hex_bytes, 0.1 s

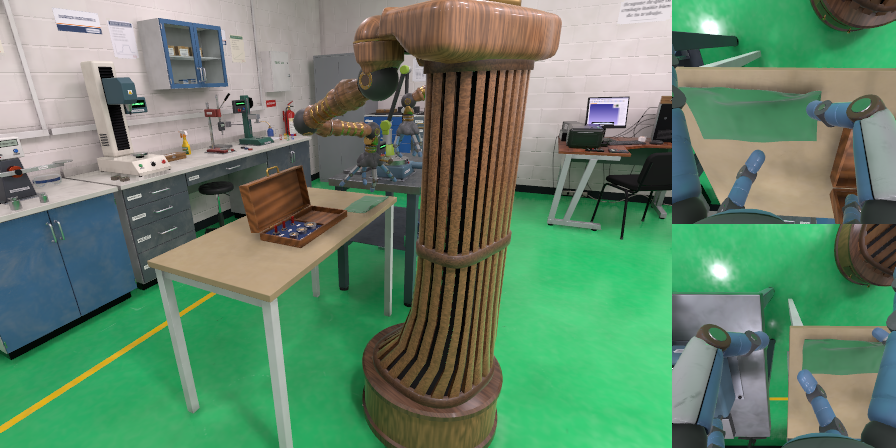R 386 389 2107, 0 100 0, -96 0 -29, 60, tips 0 -40 179, 146 0 157, 0 40 178, -147 0 157. L 151 507 1899, -5 99 9, 28 10 -96, 84, tips 0 52 179, 146 0 157, 0 -52 179, -146 0 157. Base. Camera 641, -1 35 94, 100 4 0

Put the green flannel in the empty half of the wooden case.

800800800800800800B148008008008008008008008008008008008008087D28027EC81A8F9914800800800800800800800800800800800800800800800
